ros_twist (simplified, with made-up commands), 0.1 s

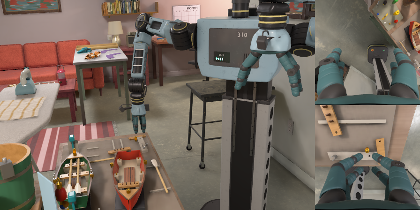R 124 -456 76, 1 0 -100, -71 -71 -1, 19, tips 19 -18 131, 19 18 131, -19 18 131, -19 -18 131. L 509 226 469, 0 0 -100, 0 -100 0, 112, tips 19 66 131, 19 -66 131, -19 -66 131, -19 66 131. Base. Camera 1258 401 678, -79 -52 -32, -54 84 -4

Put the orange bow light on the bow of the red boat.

right_twist: {linear: {x: 0.004, y: -0.003, z: -0.062}, angular: {x: 0.00, y: 0.00, z: 0.00}}
right_gripper: {position: 0.019}
right_thumb: {thumb_x: 0.000, thumb_y: 0.000, thumb_z: 0.000}
right_index: {index_x: 0.000, index_y: 0.000, index_z: 0.000}
right_middle: {middle_x: 0.000, middle_y: 0.000, middle_z: 0.000}
right_ring: {ring_x: 0.000, ring_y: 0.009, ring_z: 0.003}
left_twist: {linear: {x: 0.000, y: 0.000, z: 0.000}, angular: {x: 0.00, y: 0.00, z: 0.00}}
left_gripper: {position: 0.112}
left_thumb: {thumb_x: 0.000, thumb_y: 0.000, thumb_z: 0.000}
left_index: {index_x: 0.000, index_y: 0.000, index_z: 0.000}
left_middle: {middle_x: 0.000, middle_y: 0.000, middle_z: 0.000}
left_ring: {ring_x: 0.000, ring_y: 0.000, ring_z: 0.000}
cmd_vel: {linear: {x: 0.000, y: 0.000}, angular: {z: 0.00}}
